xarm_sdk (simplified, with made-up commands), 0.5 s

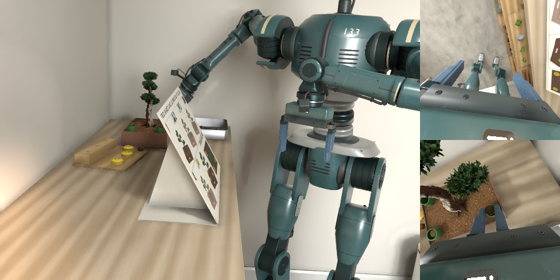R 48 -678 969, 25 -57 -79, -92 -40 0, 20. L 360 59 1019, 0 0 -100, 0 -100 0, 110. Base. Camera 1340 447 1317, -79 -55 -26, -58 81 5
right.set_servo_cartesian([48.0, -677.6, 969.2, -179.9, -38.2, -66.3])
right.set_gripper_position(155)
left.set_servo_cartesian([360.5, 58.6, 1019.1, -180.0, 0.0, 0.0])
left.set_gripper_position(850)
base.move(0.0, 0.0, 0.0)

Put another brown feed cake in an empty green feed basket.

right.set_servo_cartesian([48.7, -680.9, 956.8, -180.0, -38.2, -66.3])
right.set_gripper_position(141)
left.set_servo_cartesian([360.5, 58.6, 1019.2, -180.0, 0.0, 0.0])
